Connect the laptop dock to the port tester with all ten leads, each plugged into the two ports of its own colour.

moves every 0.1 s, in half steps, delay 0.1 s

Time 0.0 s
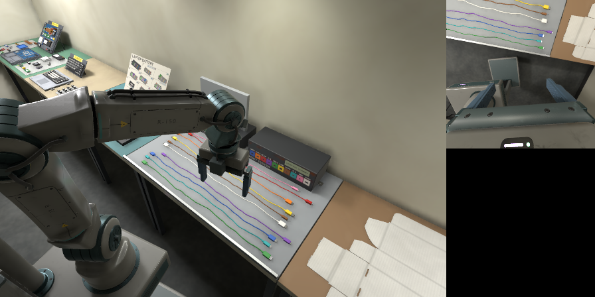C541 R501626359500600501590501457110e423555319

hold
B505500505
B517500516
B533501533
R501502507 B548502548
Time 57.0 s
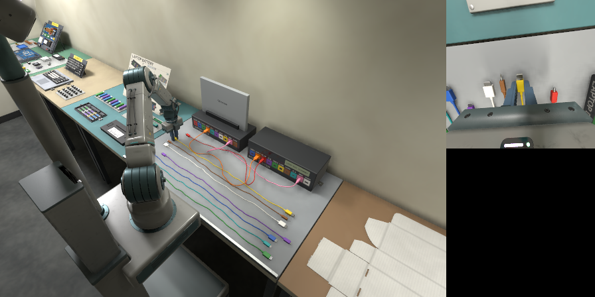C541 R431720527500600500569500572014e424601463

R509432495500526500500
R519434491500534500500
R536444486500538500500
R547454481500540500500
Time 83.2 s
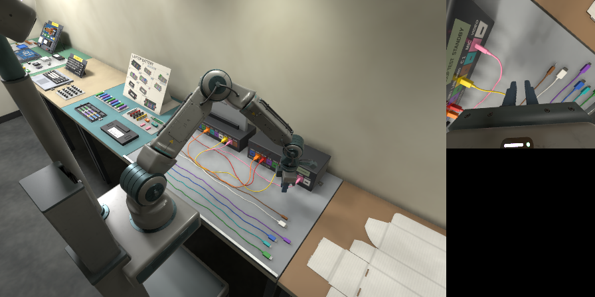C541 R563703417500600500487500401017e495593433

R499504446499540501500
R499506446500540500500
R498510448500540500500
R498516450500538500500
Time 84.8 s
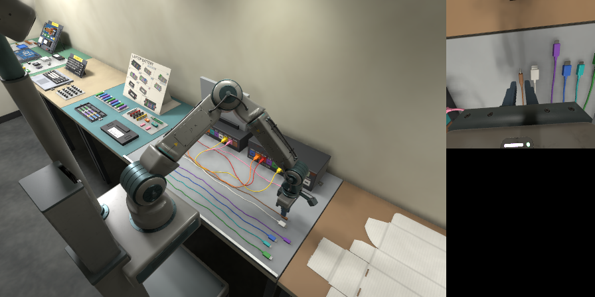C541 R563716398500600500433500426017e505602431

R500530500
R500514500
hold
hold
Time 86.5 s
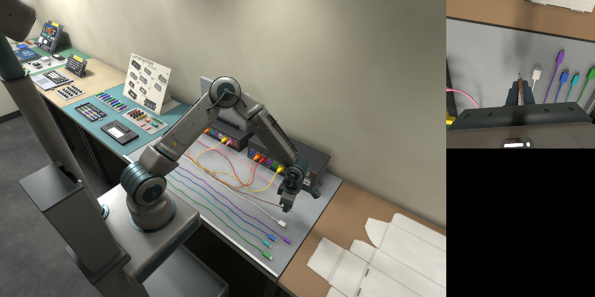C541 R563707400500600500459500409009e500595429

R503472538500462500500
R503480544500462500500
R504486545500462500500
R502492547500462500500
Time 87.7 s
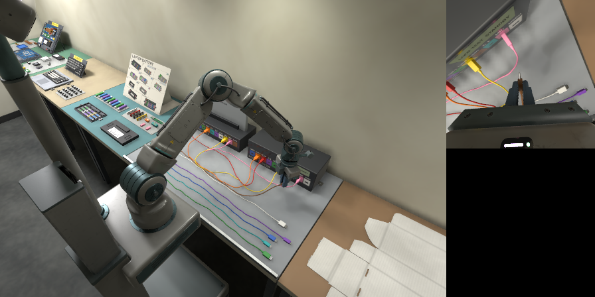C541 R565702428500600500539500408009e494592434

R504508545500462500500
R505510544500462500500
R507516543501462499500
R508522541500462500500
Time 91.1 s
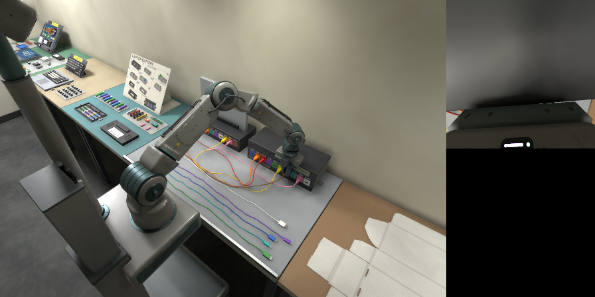C541 R572711449500600498575499434009e499604440

hold
R499500501
R493486501500496500500
R483456499500492500500
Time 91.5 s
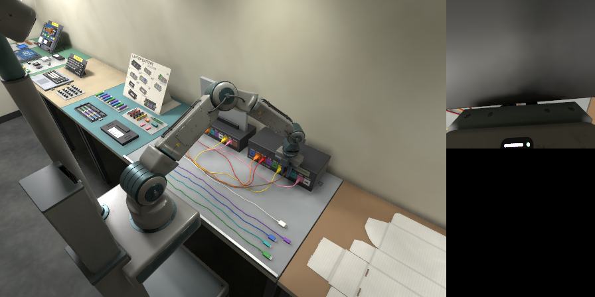C541 R572711448500600498575499434015e498604440

R460444507501484499500
R427458527500476500503
R402480547501470501500
R393494555501470501500
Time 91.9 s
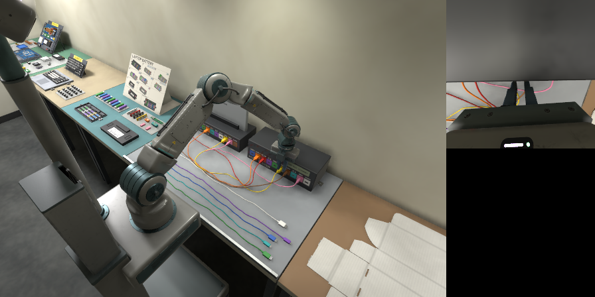C541 R561702452500600498583499445018e488592439

R395500554500470500500e431462517
R395502554499468501500e433468519
R393500555499468501500e436470513
R395500554501470501500e439472508
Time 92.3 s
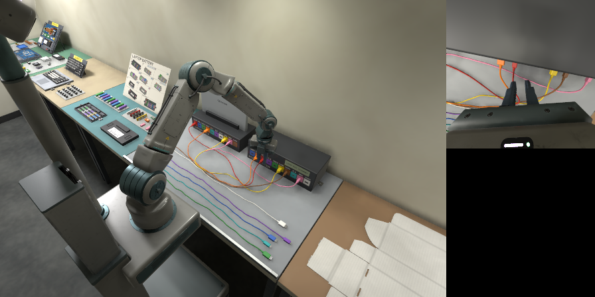C541 R539702463500600498593499464018e475585442

R395502554501470501500
R393502555500468500500
R393500555500468500500
R392502554500470500500
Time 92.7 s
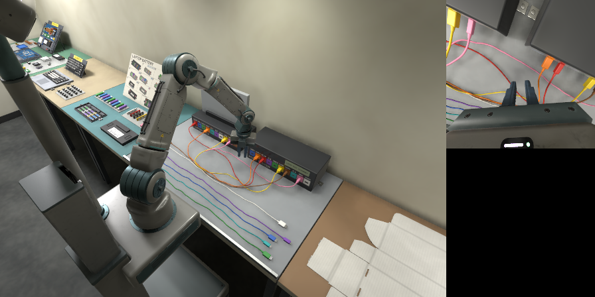C541 R517702474501600499599499486018e463580443

R395502554499470501500
R395502554500468503500
R395500554501468501500e446494509
R395500554501470501500e442498511
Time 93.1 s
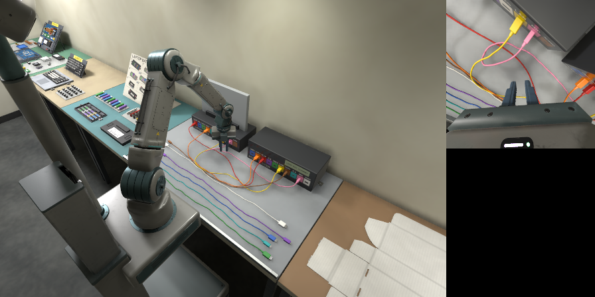C541 R496702484500600499600500508018e452578445

R393502555500470500500
R393502555500470500500
R395500554501468501500
R395500554501468501500
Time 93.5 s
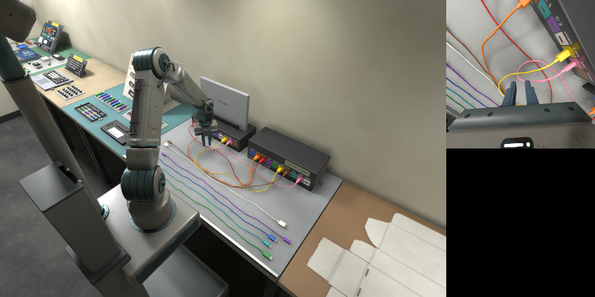C541 R474703495501600499596500529018e441579447

R395502554500468500500
R393502555500470500500
R393502555500470500500e448518515
R395502554501470501500e450522516
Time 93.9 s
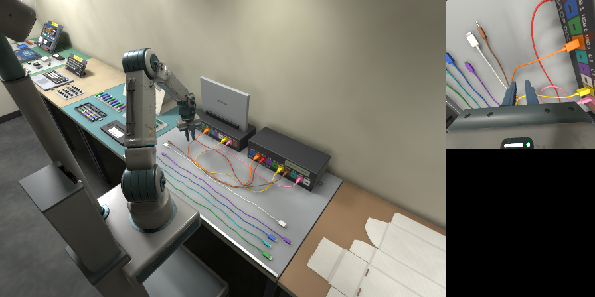C541 R452703506500600499587500549018e431582449

R395506554501468501500e451526518
R396512553501468501500
R413524545500472500500
R441538530500478500500
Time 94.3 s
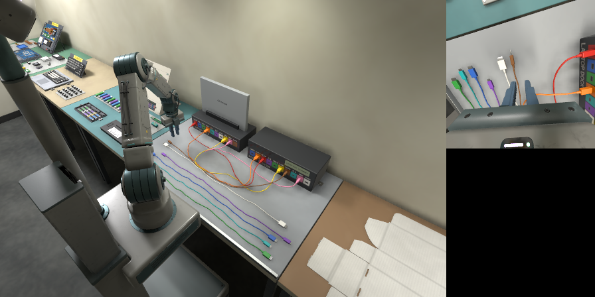C541 R430704517500600500574500567018e422588454

R470536514501486501500
R491520505501494501500
hold
hold
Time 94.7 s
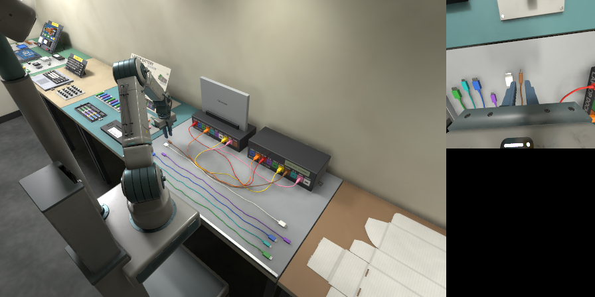C541 R425710520500600500568500573018e421592456

hold
R503516497500508500500
R503534497500514500500
R502550496500512500500
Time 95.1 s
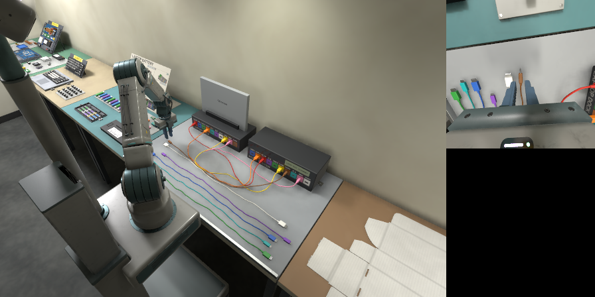C541 R425713520500600500572500570018e420593457

R501548499
R501536499
R500522500
hold
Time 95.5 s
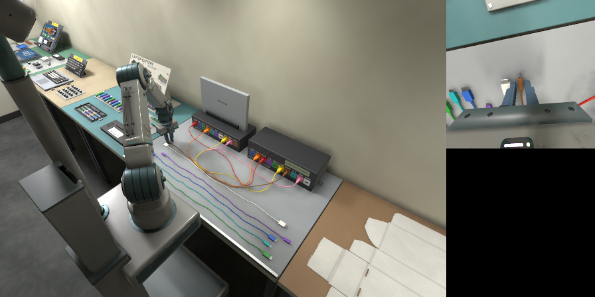C541 R425721519500600500573500568018e420598461

R500502500
hold
R500502500500500500482
hold
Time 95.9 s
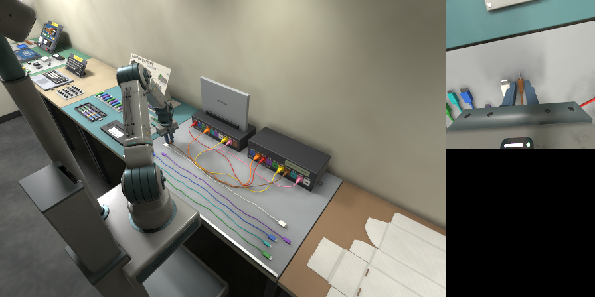C541 R425721519500600500573500568009e420598461

hold
hold
R500488500500504500500
R500460500500510500500
R509434497500518500500
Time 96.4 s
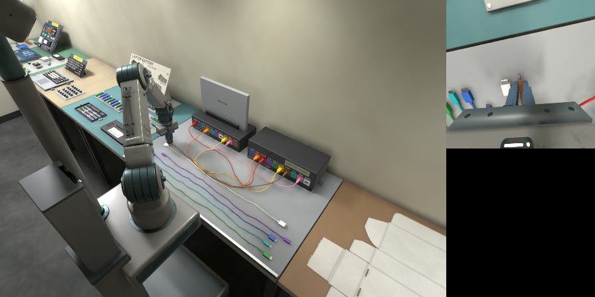C541 R425718520500600500575500566009e420596459

R522420491500528500500e494454464
R540428485500536500500e501456466
R559446478500538500500
R575468472499538499500
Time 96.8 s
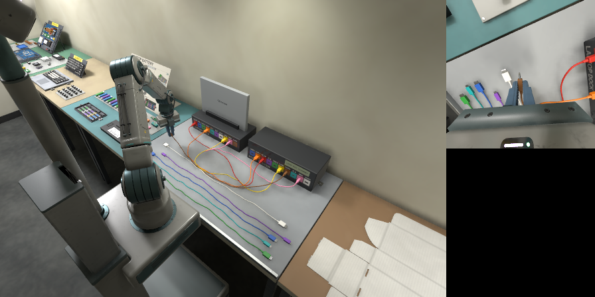C541 R432704517500600501588500548009e421587452

R583484472499540499500
R585494471500540500500
R586498469500538500500
R586498469500538500500
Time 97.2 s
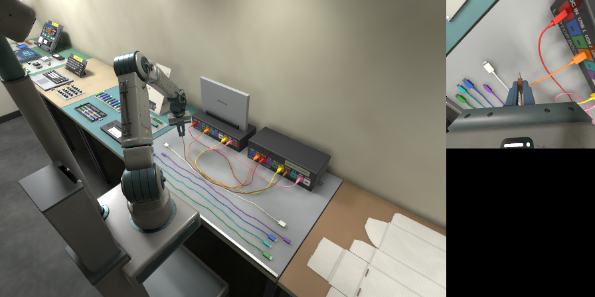C541 R449702511500600500598500522009e428583451

R586500469500538500500
R583500469500538500500e528498501
R586500469500538500500
R583500469499538499500
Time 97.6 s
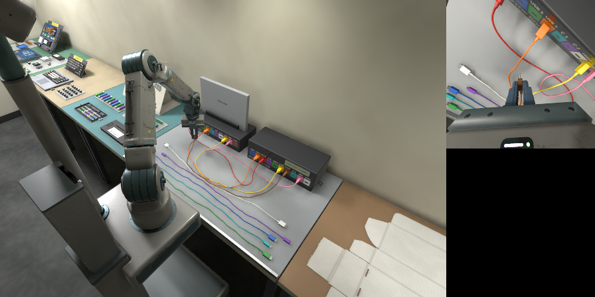C541 R467702505500600500600500494009e434583451

R585500468499538499500
R585500468500538500500
R586500469500538500500
R586500469500538500500
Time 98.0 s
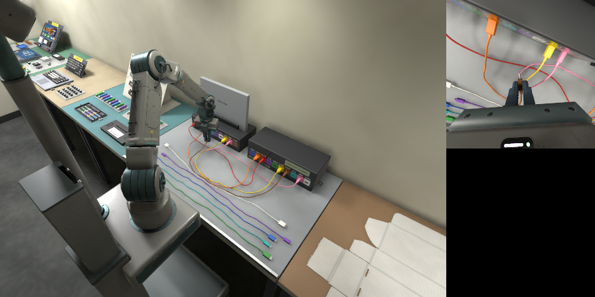C541 R484702499500600500595500468009e442583451

R585502471500538500500e535512508
R585510474500538500500
R583522481500538500500
R568534488501532499500
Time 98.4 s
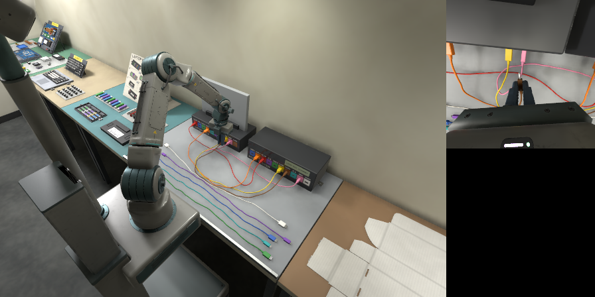C541 R501704494500600500583500444009e450587454

R548542499501522499500
R527536505499512499500
R514520509499506499500
R505504506
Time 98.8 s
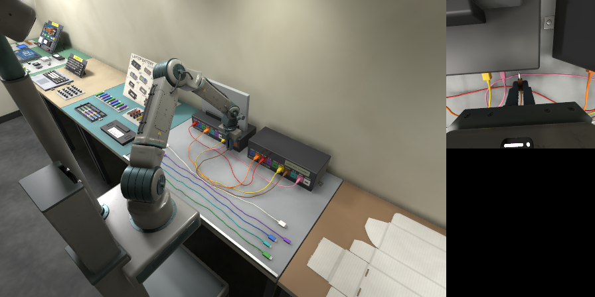C541 R509711494500600499576500435009e455593458

hold
hold
hold
R503500506500500503500
R508500512
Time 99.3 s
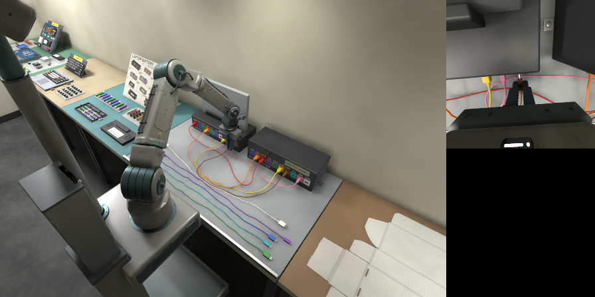C541 R509711495500600500576500435009e455594458

R511500512
R512500513
R519500521
R527500529
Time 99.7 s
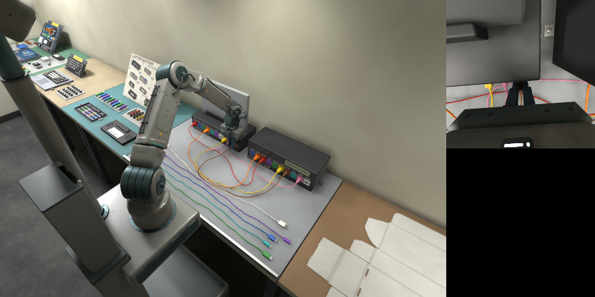C541 R511711498499600499576500435009e457596459

R526498528500500500500
R516498518
R507498507
R499498499
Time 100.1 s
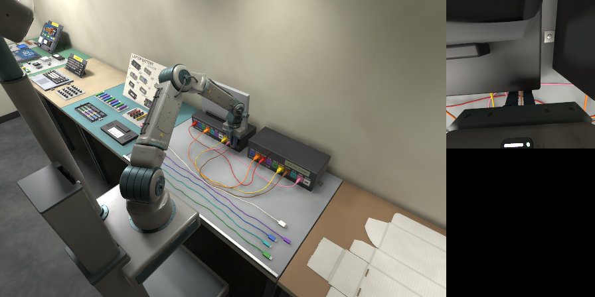C541 R513711500498600498576500434009e459599460

R497498494
hold
hold
R497496497500502500510
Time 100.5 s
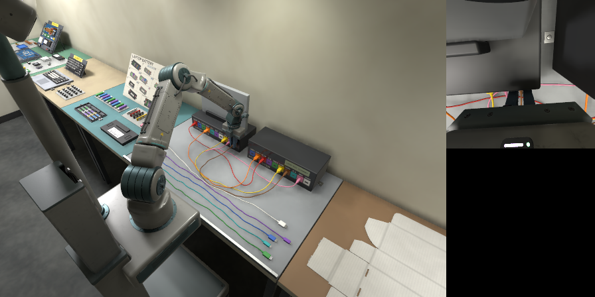C541 R513711500499600500576501435009e458597459

R497496497500502500506
hold
hold
R499498499500498500500
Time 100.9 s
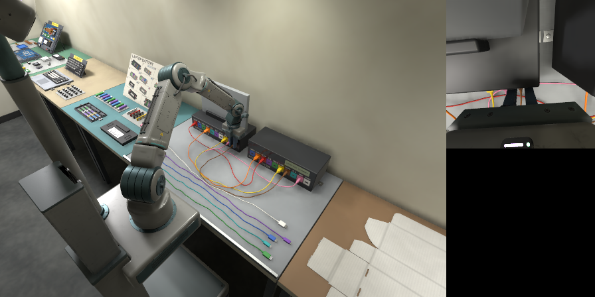C541 R513711499499600500575501434015e458597459

R493474495500492500500e485484492
R480450494500486500512
R453450500500476500500
R432468506500466500500
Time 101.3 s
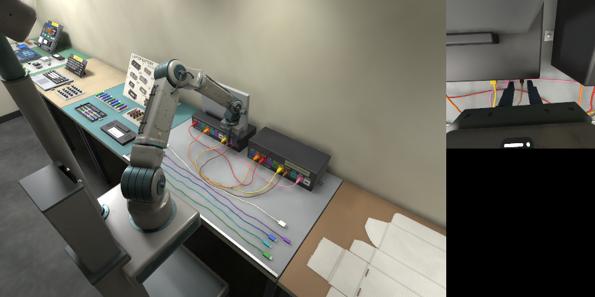C541 R508703498499600500581501441027e454591456

R417486514500460500500
R416496515500460500500
R415502514500460500500
R414502517500460500500
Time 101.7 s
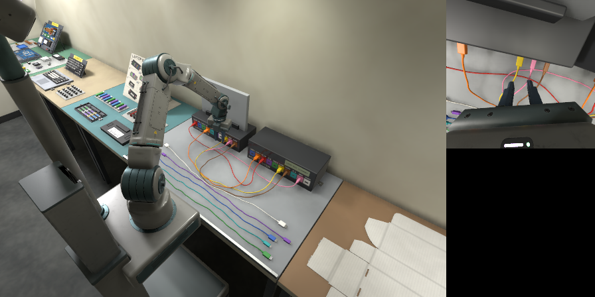C541 R491702501499600500594500466027e446586453

R413502515500460500500
R413502515500460500500e459490494
R413502515500460500500e459492494
R414502517500460500500e462494494
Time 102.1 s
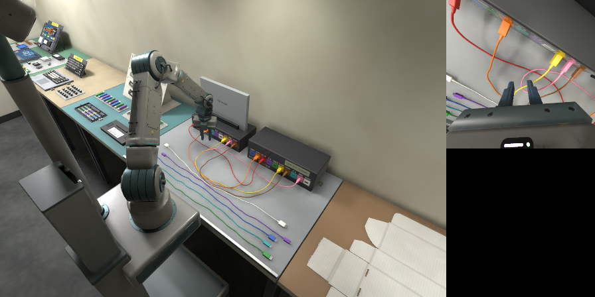C541 R473702504500600500600500494027e438583452

R414502517500460500500e466494493
R416500515500460500500e468496495
R413500515500460503500e468496495
R414502517501460501500e469498496
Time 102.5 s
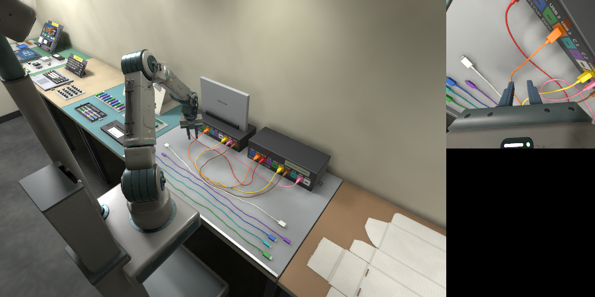C541 R456702507500600500597500523027e431582450

R414502517500460500500
R414502517500460500500
R413502515500460500500
R416504515500460500500
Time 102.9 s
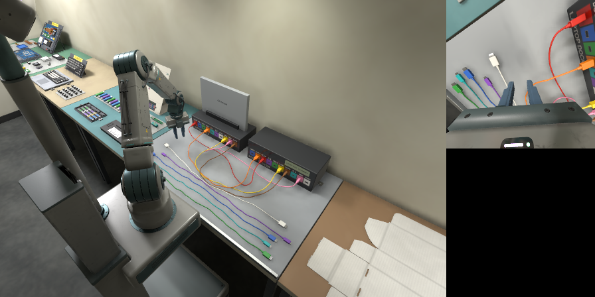C541 R438703510500600500587500549027e424583450

R416510515500460500500
R419518515501462501500
R439532510501466501500
R462538506500472500500
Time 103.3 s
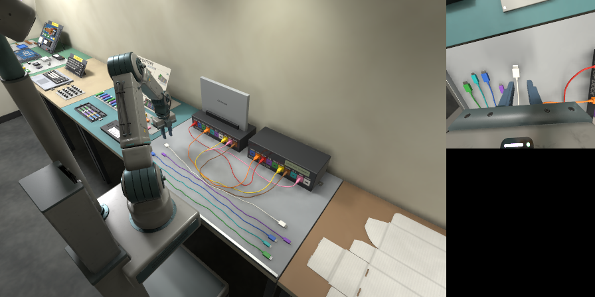C541 R422707513500600500571500571027e419586451

R484528504500484500500
hold
R500500500
hold
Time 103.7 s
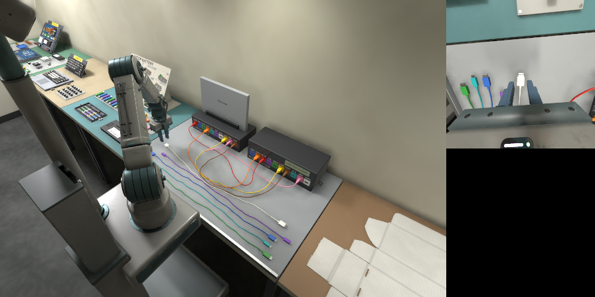C541 R420710513500600500565500576027e419588453

R501502499500502500500
R509512492500514500500
R515524486500528500500e491510505
R512530486500522500500e491514508
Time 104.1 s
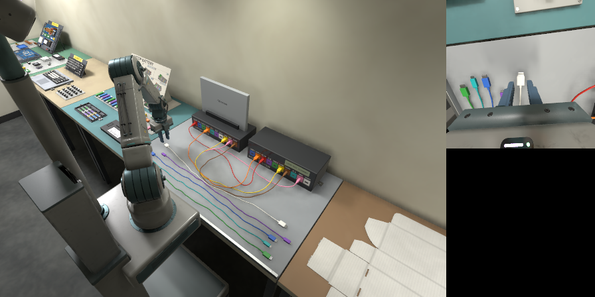C541 R422713512500600500572500569027e418589454

R506532495500510500500
R501532499
R500530500
R499524499
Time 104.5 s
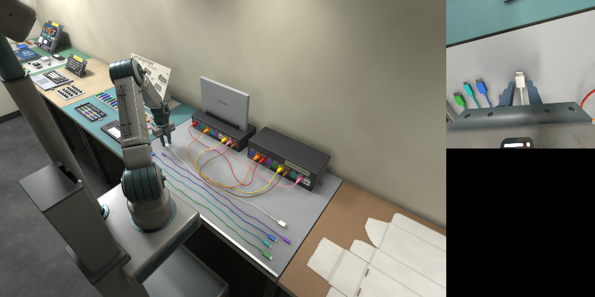C541 R422719511500600500575500566027e418592456

R500518500
hold
hold
R500502500500500500473
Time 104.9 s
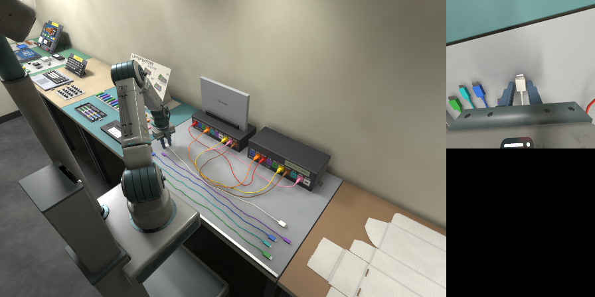C541 R422721511500600500575500566027e418594457

hold
hold
hold
R501488501500504500500
R501462501500510500500
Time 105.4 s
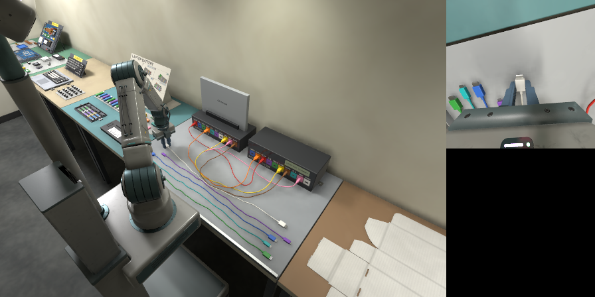C541 R422721511500600500575500566019e418593457

R507436499500520500500
R517426498500532500500
R534434498500538500500
R552448498500540500500
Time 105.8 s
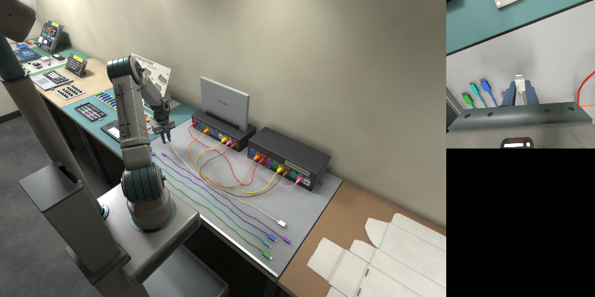C541 R425709511500600500585500552019e418586451

R567464495500540500500
R575480496500542500500e517492498
R578492496499542499500
R578498496499542499500
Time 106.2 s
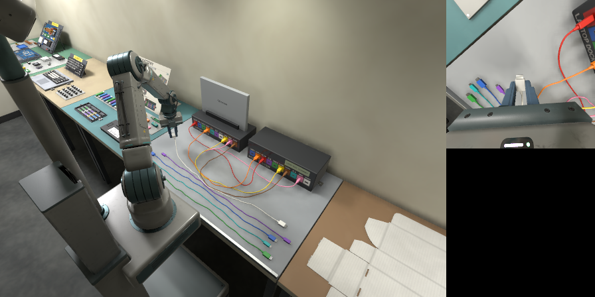C541 R438702511500600500597500525019e422583450

R578500496500540500500
R579500495500540500500
R579500495500540500500
R579500495500540500500
